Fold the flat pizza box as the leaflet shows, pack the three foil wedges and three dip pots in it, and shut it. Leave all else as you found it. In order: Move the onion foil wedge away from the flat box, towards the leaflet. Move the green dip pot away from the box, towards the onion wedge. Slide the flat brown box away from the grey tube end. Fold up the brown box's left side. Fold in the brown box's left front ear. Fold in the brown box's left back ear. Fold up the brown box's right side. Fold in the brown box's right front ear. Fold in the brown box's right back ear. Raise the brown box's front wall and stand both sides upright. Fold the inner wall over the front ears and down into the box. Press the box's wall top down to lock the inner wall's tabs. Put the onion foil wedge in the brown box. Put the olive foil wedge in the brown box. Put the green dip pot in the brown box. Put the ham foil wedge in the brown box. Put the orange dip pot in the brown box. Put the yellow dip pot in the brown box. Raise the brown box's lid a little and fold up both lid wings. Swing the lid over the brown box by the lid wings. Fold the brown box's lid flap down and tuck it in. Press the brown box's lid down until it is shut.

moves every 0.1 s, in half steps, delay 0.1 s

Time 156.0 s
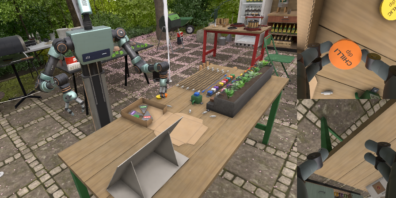C529 R369671533528594482595475518058t500462646i512537647m488537647e293642589 L517685597500600500539500592042t500529645i512470646m488470647e473645663

L449500394500552498500
L449500394498552500500
L451500392498552500500
L464498419500538498500
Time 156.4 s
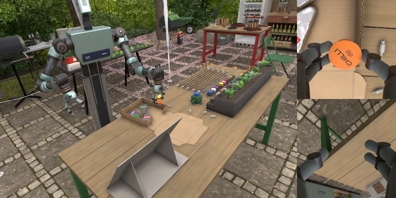C529 R369671533528594482595475518058t500462646i512537647m488537647e293642589 L506686574500600500571500570042t500529645i512470646m488470647e464641642

L482496463500518500500
L496498496
L500498506498500500500
hold
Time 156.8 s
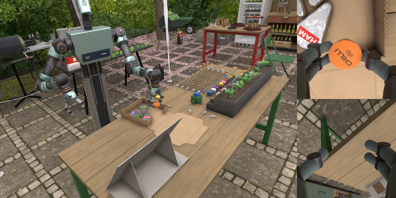C529 R369671533528594482595475518058t500462646i512537647m488537647e292642589 L502686566500600501580500560042t500529645i512470646m488470647e461636633

hold
hold
hold
L502500504
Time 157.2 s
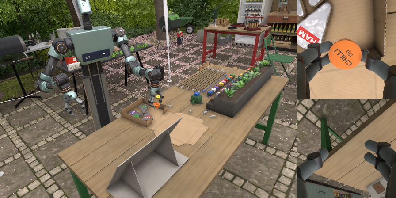C529 R369671533528594482595475518058t500462646i512537647m488537647e293642589 L502686566500600500580500560042t500529645i512470646m488470647e461636633

hold
hold
hold
L502532504
